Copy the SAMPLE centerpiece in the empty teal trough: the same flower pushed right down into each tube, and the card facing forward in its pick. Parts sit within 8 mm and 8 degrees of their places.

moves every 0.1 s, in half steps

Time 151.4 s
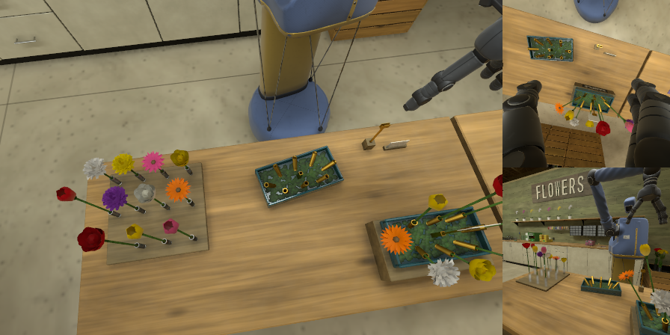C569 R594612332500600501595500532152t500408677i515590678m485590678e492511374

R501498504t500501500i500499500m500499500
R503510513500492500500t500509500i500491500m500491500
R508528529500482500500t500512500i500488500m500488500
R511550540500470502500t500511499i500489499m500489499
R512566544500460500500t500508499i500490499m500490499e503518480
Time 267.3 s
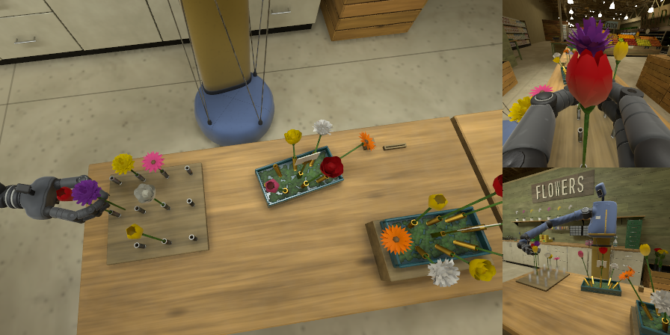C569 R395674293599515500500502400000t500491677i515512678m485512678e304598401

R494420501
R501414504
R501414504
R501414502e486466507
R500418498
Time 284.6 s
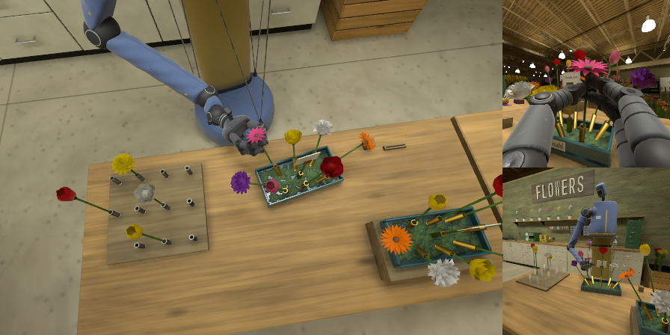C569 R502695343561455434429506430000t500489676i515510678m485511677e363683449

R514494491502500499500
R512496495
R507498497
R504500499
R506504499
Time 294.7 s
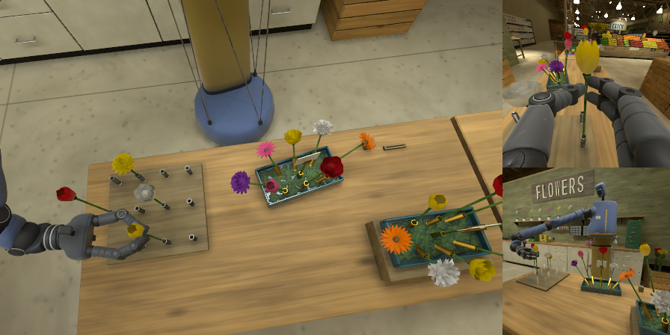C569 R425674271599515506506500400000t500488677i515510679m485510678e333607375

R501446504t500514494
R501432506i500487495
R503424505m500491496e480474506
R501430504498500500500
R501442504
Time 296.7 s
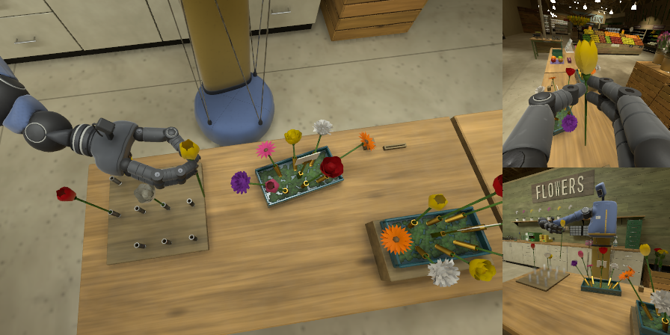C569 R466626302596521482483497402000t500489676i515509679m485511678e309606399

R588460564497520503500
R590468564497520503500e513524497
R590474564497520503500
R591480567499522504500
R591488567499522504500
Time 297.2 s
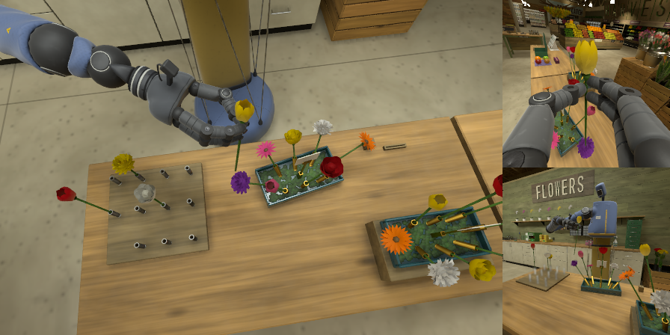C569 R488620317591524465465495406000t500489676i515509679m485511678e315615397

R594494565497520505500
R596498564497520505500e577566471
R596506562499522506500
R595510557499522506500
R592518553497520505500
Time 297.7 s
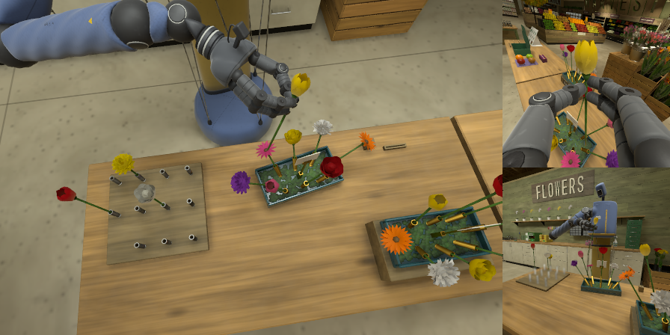C569 R514621333581527448448491415000t500489676i515509679m485511678e340636389

R587524547497518505500e615596509
R582528538497518503500e611594524
R577534531497518503500e612596541
R573540523499516504500e611592551
R571544515499516504500t500513494m500489495e609578550
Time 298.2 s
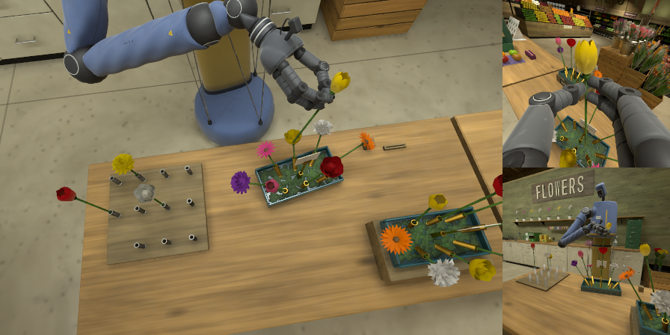C569 R538631342569530435435487425000t500489676i515509679m485511678e372662396

R568546508497516503500e606560539
R567554502495518503500e610546528
R572564490495520503500e617536519
R575570479497520505500e618526515
R573572468497520505500e610516514
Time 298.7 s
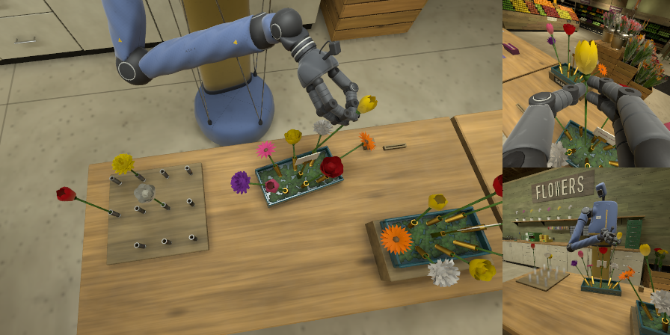C569 R557647339558531425425483436000t500489676i515509679m485511678e403674403

R567568460497518505500e597508508
R562564455497516503500e585504506
R546550462497514503500e565500503
R524526477
R508508492
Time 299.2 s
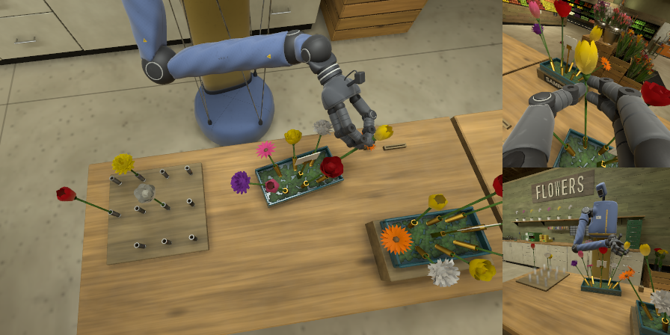C569 R570661330549531419419480444000t500489676i515509679m485511678e422675405

R500502498498502500500
R500498500
hold
R502498500
hold
hold
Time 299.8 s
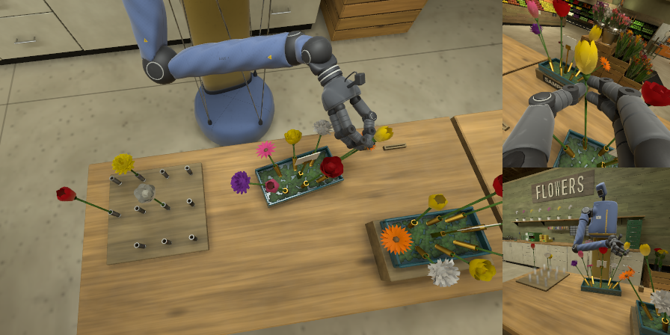C569 R570661329548531418419480445000t500489676i515509679m485511678e423675405

hold
hold
R500498502
R500498500
hold
R501498502
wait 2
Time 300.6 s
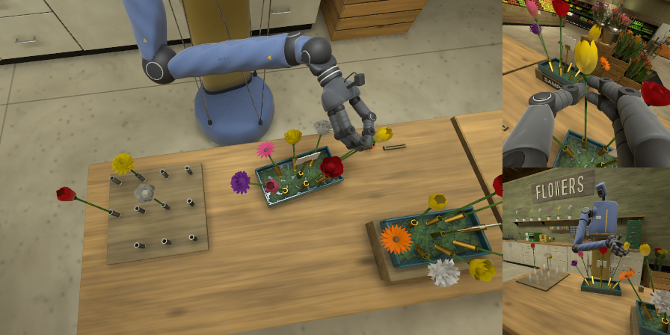C569 R569661329548531418419480445000t500489676i515509679m485511678e423675405

R505502497
R509506488
R511506486
R511502488
R508502494
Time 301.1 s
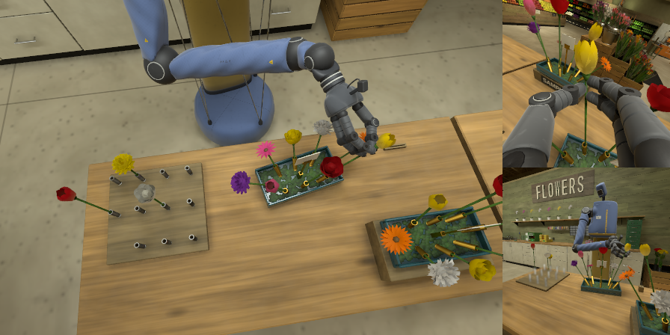C569 R572663325548531418419480445000t500489676i515509679m485511678e424675405

R505502497
R502504500
R500506502e495498497
R498508501e493500496
R498508501e494502501
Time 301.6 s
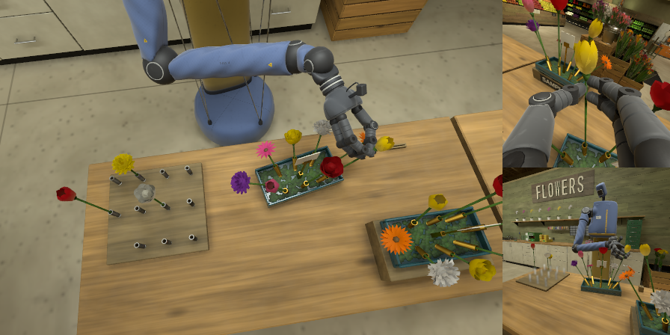C569 R571665325548531418419480445000t500489676i515509679m485511678e423675404

Re496502501
R501500504
hold
hold
R497510503
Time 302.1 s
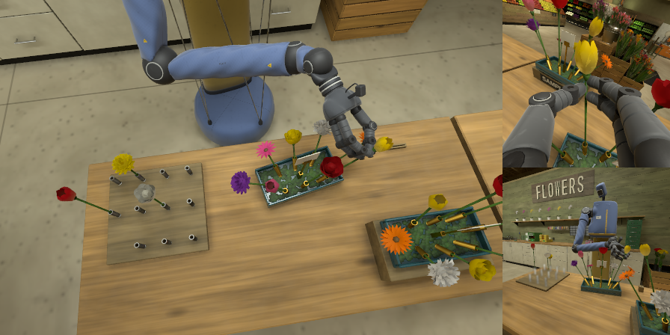C569 R571666325548531418419480445000t500489676i515509679m485511678e423675405

R491524502
R489530502
R491530502e482502506
R491532504500500500500e483502504
R491530504
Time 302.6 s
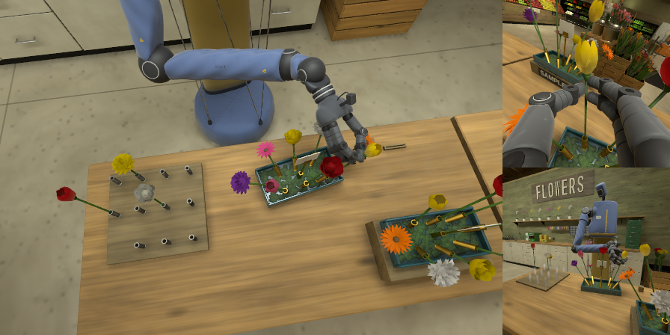C569 R568675325548531418419480445000t500489676i515509679m485510678e419677407

R495518503
R500506502t500510496i500491496m500492496
Rt500503499i500497499m500497499
Rt500499500i500501500m500501500
Rt500498500i500502500m500502500
Rt500497500i500503500m500503500
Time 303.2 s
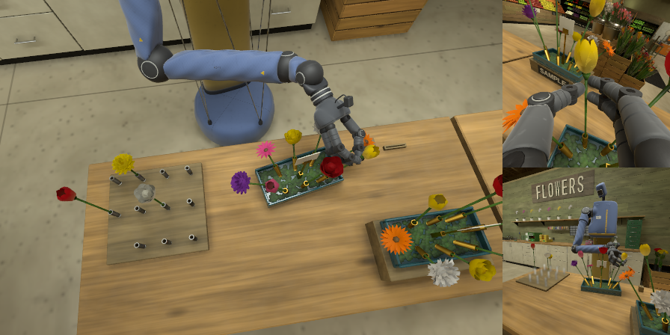C569 R568677325548531418419480445003t500486677i515512679m485512678e418677408

Rt500496500i500504500m500504500
Rt500493499i500508499m500506500
Rt500495499
Rt500497500
Ri500501500
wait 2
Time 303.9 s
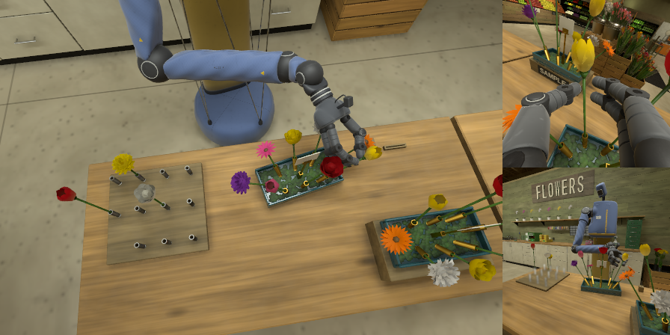C569 R568677325548531418419480445017t500479677i515519678m485518678e418677408

R488494524
R475488545e476506513
R466474558e473506512
R463460561e476508513
R464448564e486508515
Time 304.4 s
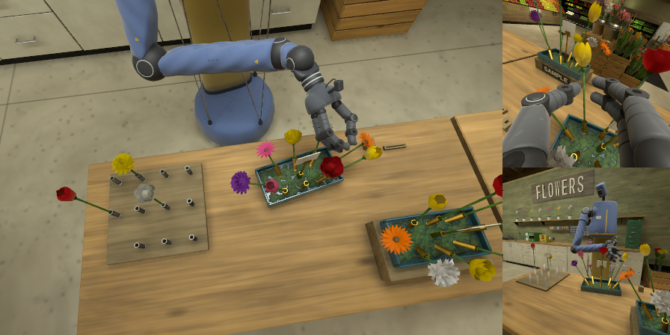C569 R560672336549531418419481444017t500479677i515519678m485519678e412679412

R465436562t500496500i500504500m500505500e496508516
R465432562t500488500i500513500m500513500e504510517
R465434562t500487500i500514500m500514500e511512523
R469442552i500510500e519512525
R478456540e523518542
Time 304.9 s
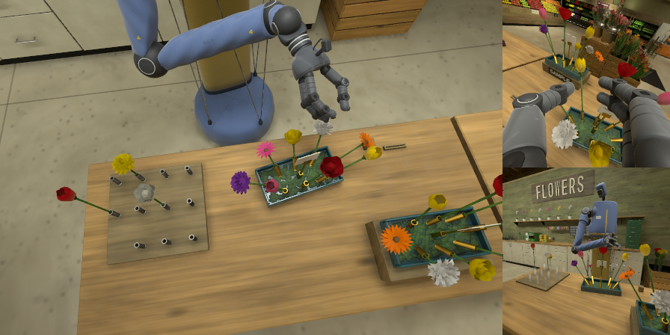C569 R551657351549531419419481444040t500468677i515531678m485531678e412682417

R489474522e519516540
R498490510
hold
hold
hold
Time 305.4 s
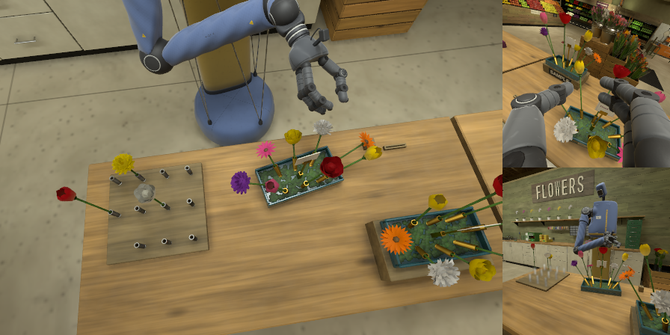C569 R549652354548531418419480445045t500466677i515533678m485533678e414684422

hold
hold
hold
hold
hold
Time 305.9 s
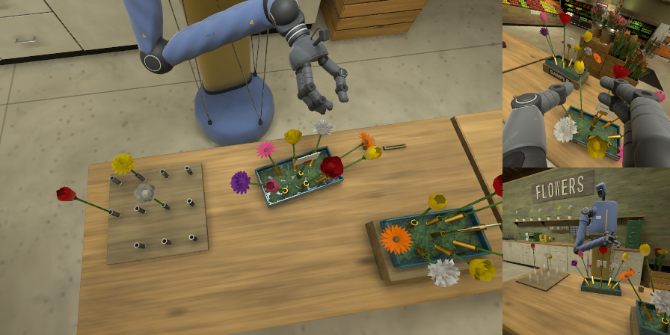C569 R549652354548531418419480445045t500466677i515533678m485533678e415684422

R501498502
hold
hold
hold
hold
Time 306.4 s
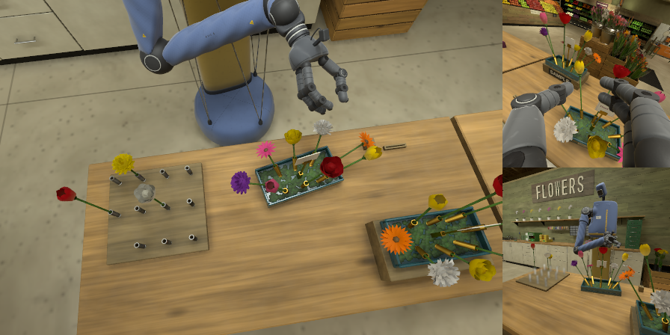C569 R549652354548531418419480445045t500466677i515533678m485533678e415684422

done
